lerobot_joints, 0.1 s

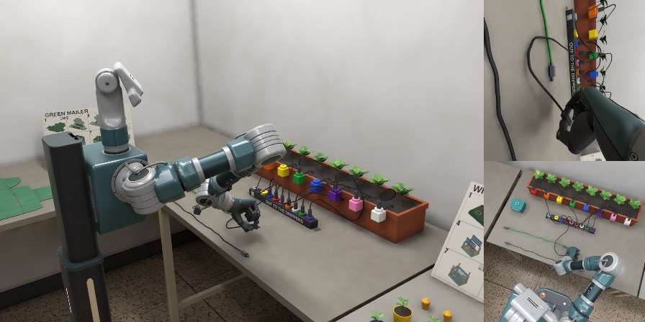R joints 107 20 -135 130 -145 87 -95, 464 -89 42, 28 -58 -76, 90 44 0, 2, tips 18 35 106, 18 58 108, 7 44 63, -10 41 56, -22 41 51. Torso joints 627. Base. Camera -362 -1272 836, 52 78 -35, 83 -56 -4
{"j1.pos": 107.3, "j2.pos": 19.6, "j3.pos": -135.0, "j4.pos": 129.9, "j5.pos": -144.9, "j6.pos": 86.9, "j7.pos": -94.6, "grip.pos": 2, "thumb_x.pos": 17.6, "thumb_y.pos": 34.5, "thumb_z.pos": 105.8, "index_x.pos": 18.4, "index_y.pos": 58.0, "index_z.pos": 107.5, "middle_x.pos": 6.8, "middle_y.pos": 44.1, "middle_z.pos": 62.8, "ring_x.pos": -10.1, "ring_y.pos": 41.3, "ring_z.pos": 56.0, "little_x.pos": -21.7, "little_y.pos": 41.5, "little_z.pos": 50.6, "t1.pos": 626.7, "forward.pos": 0.0, "left.pos": 0.0, "turn_left.pos": 0.0}

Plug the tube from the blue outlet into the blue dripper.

{"j1.pos": 109.5, "j2.pos": 23.1, "j3.pos": -129.7, "j4.pos": 127.1, "j5.pos": -136.6, "j6.pos": 84.1, "j7.pos": -94.4, "grip.pos": 0, "thumb_x.pos": 18.3, "thumb_y.pos": 45.4, "thumb_z.pos": 100.5, "index_x.pos": 20.5, "index_y.pos": 46.2, "index_z.pos": 100.5, "middle_x.pos": 6.8, "middle_y.pos": 44.2, "middle_z.pos": 62.7, "ring_x.pos": -10.3, "ring_y.pos": 42.4, "ring_z.pos": 56.0, "little_x.pos": -21.3, "little_y.pos": 41.5, "little_z.pos": 50.3, "t1.pos": 626.7, "forward.pos": 0.0, "left.pos": -0.1, "turn_left.pos": 0.0}
